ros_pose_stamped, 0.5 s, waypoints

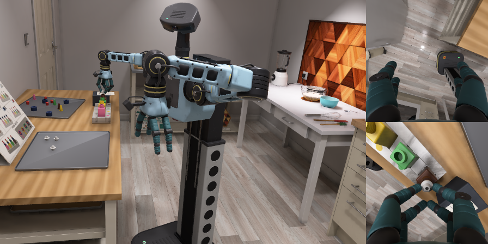R 152 -731 967, 0 0 -100, 43 -90 0, 17, tips 18 -17 130, 19 17 131, -19 7 127, -19 -7 127. L 388 418 1124, 0 0 -100, 0 -100 0, 112, tips 19 66 131, 19 -66 131, -19 -66 131, -19 66 131. Base. Camera 772 1170 1482, -51 -79 -33, -85 52 7
right_pose: {position: {x: 0.1520, y: -0.7307, z: 0.9675}, orientation: {x: 0.976, y: 0.219, z: -0.001, w: 0.001}}
right_gripper: {position: 0.0175}
right_thumb: {thumb_x: 0.0182, thumb_y: -0.0167, thumb_z: 0.1304}
right_index: {index_x: 0.0186, index_y: 0.0170, index_z: 0.1307}
right_middle: {middle_x: -0.0186, middle_y: 0.0071, middle_z: 0.1274}
right_ring: {ring_x: -0.0186, ring_y: -0.0069, ring_z: 0.1275}
left_pose: {position: {x: 0.3879, y: 0.4182, z: 1.1238}, orientation: {x: -1.000, y: 0.000, z: 0.001, w: 0.000}}
left_gripper: {position: 0.1117}
left_thumb: {thumb_x: 0.0186, thumb_y: 0.0661, thumb_z: 0.1311}
left_index: {index_x: 0.0186, index_y: -0.0661, index_z: 0.1310}
left_middle: {middle_x: -0.0186, middle_y: -0.0661, middle_z: 0.1310}
left_ring: {ring_x: -0.0186, ring_y: 0.0661, ring_z: 0.1310}
base: {forward: 0.0000, left: 0.0000, turn_left: 0.000}

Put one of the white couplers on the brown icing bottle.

right_pose: {position: {x: 0.1514, y: -0.7312, z: 0.9596}, orientation: {x: 0.976, y: 0.219, z: -0.001, w: 0.001}}
right_gripper: {position: 0.0029}
right_thumb: {thumb_x: 0.0182, thumb_y: -0.0093, thumb_z: 0.1282}
right_index: {index_x: 0.0186, index_y: 0.0054, index_z: 0.1264}
right_middle: {middle_x: -0.0186, middle_y: 0.0056, middle_z: 0.1260}
right_ring: {ring_x: -0.0186, ring_y: -0.0053, ring_z: 0.1260}
